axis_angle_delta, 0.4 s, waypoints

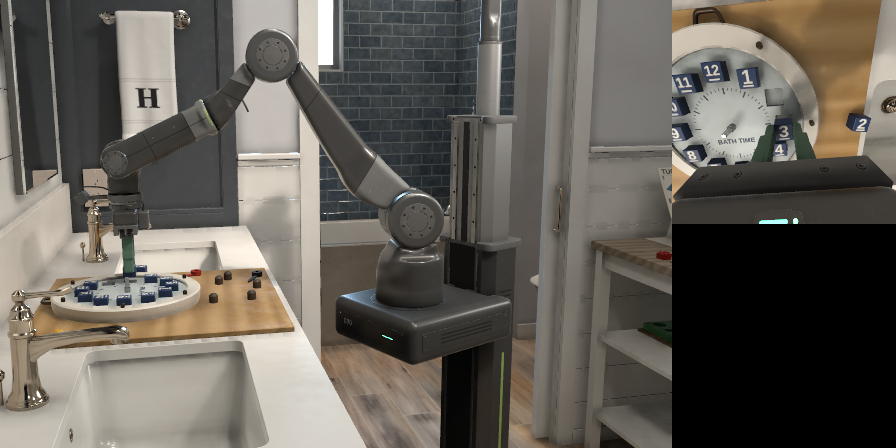R 544 -342 970, 0 0 -100, -41 -91 0, 25. Base. Camera 1070 1091 1315, -59 -79 -17, -80 60 0

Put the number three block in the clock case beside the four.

position: 0.0 0.0 -1.2; rotation: 0.03 0.00 -1.00 0.1; gripper: 0.1
base: 0.0 0.0 0.0
